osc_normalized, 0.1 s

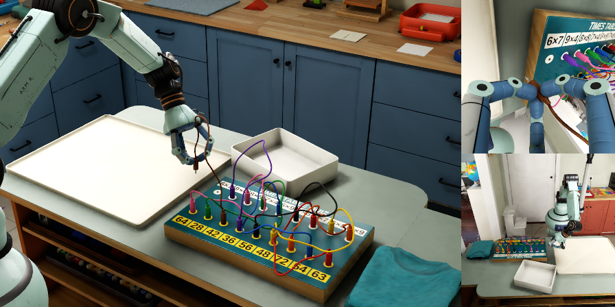R 478 -151 899, -24 -57 -79, -31 -73 62, 9, tips 0 -10 129, 13 4 131, -13 5 131. Base. Camera -552 -984 1669, 71 50 -49, 57 -82 -2

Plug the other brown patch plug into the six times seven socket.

[-0.002, -0.094, -0.023, -0.024, 0.001, -0.011, 1.00, 0.000, -0.008, -0.001, 0.006, 0.000, 0.000, 0.000, 0.000, 0.000, 0.000, 0.000, 0.000]
